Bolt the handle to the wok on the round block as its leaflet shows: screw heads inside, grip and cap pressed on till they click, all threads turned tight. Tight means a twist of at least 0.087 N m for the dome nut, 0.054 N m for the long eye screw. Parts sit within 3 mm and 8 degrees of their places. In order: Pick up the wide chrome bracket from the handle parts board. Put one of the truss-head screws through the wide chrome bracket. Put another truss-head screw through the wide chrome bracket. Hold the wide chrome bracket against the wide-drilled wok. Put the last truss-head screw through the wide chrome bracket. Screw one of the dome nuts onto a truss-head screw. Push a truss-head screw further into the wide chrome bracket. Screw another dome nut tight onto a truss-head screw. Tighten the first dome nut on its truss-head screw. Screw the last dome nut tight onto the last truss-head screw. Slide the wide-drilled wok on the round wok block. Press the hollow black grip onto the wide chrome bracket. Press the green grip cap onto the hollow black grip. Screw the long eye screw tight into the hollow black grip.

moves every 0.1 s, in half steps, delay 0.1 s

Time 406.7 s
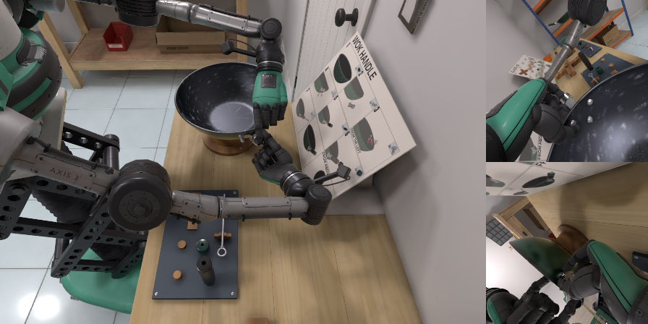C552 R512631372450458576489590543006t515532624i516561625m506543574r490540566l479540559e459602313 L510625371498596473507528596031t516485624i515421625m506455563r490457556l478458551e438575431

R500500500508506489500l500499501
R500498500516514477500
R499500498514514478500
hold
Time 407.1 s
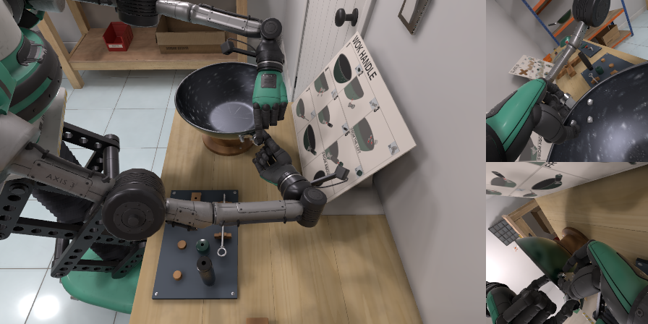C552 R512631373450458576501587549006t515532624i516561625m506543574r490540566l479539560e456605311 L510625371498596473507528596031t516485624i515421625m506455563r490457556l478458551e438575431

hold
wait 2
Rt500501500i499499500
Rt500504500i500497500
Ri500496500
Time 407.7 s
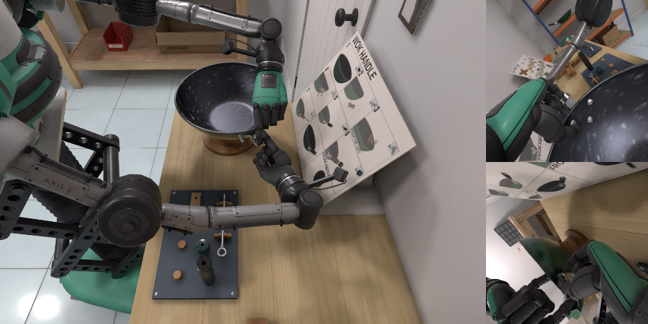C552 R512631372451458576504586551005t515532624i515561625m506543574r490540566l479539560e454607309 L510625371498596473507528596031t516485624i515421625m506455563r490457556l478458551e438575431

Rt500504500i500496500
Rt500499500i500496500
Rt501500500i500499500
Rt501510497i501491497m500500499r500500499l500500499
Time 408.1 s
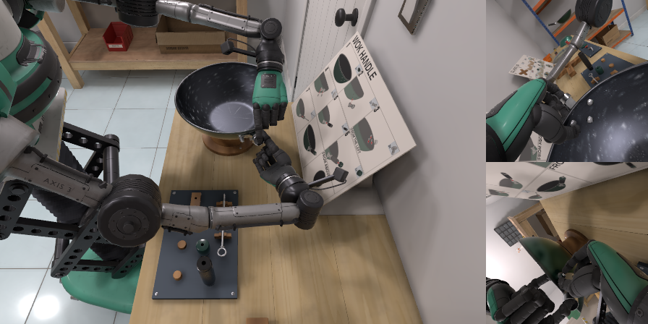C552 R512631372451458576504586551001t515534624i516557625m506543574r490540566l479539560e454607309 L510625371498596473507528596031t516485624i515421625m506455563r490457556l478458551e438575431

Rt502521492i503482492m500500497r500500497l501500497
hold
Rt503519493i503482493m500500497r500500497l501501497
Rt503512496i502489496m500500497r500500497l501501497
Ri502490496m500500497r500500497
Rm500500497r500500497l500500498
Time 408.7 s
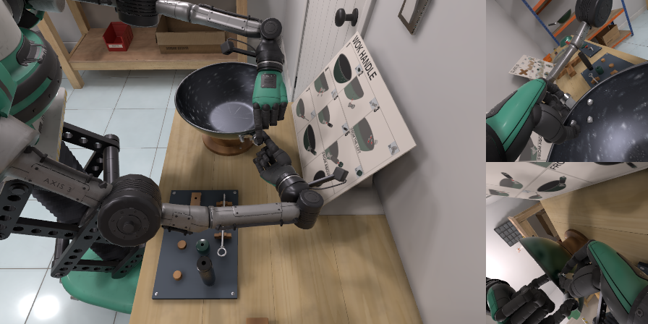C552 R512631372451458576504586551000t514536624i516556625m506544569r490540561l479540555e454607309 L510625371498596473507528596031t516485624i515421625m506455563r490457556l478458551e438575431

Rm500500497r500500497l500500498
hold
Rt503512496m500500497r500501498l500501498
hold
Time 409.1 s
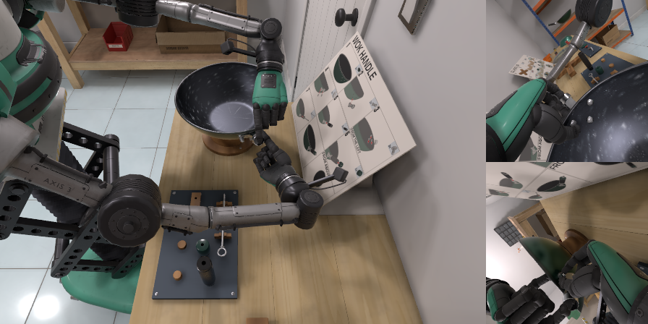C552 R512631372451458576504586551000t514536624i517556625m507544566r491540558l479540553e454607309 L510625371498596473507528596031t516485624i515421625m506455563r490457556l478458551e438575431

hold
R500500500496496506500m500501498r499501499l500501499
R500500500494494510500
R500500500495494509500
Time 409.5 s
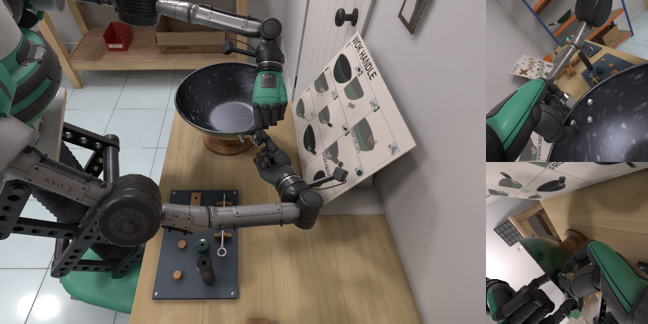C552 R512631372451457576502587550000t514536624i517556625m507544564r490541557l479541552e454607310 L510625371498596473507528596031t516485624i515421625m506455563r490457556l478458551e438575431

R500500500497498504500r500501499 Li502515498
hold
hold
hold
